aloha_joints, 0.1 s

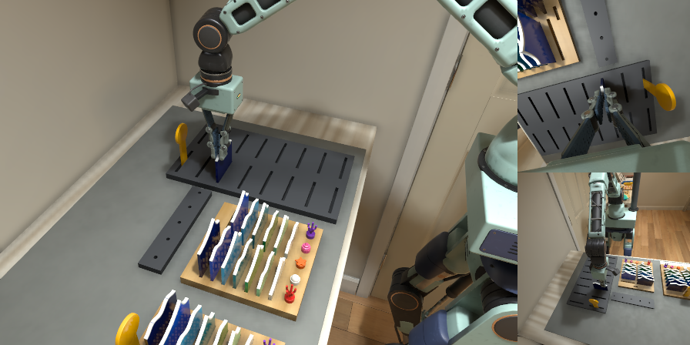R joints 3 50 9 77 -9 54 98, 626 28 110, 0 0 -100, 100 1 0, 5. Torso joints 430. Base. Camera 308 710 688, 23 -72 -65, -94 -34 4
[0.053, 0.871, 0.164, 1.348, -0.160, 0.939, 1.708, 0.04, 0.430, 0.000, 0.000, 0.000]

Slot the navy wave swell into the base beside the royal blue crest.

[0.053, 0.851, 0.165, 1.344, -0.156, 0.962, 1.705, 0.00, 0.430, 0.000, 0.000, 0.000]
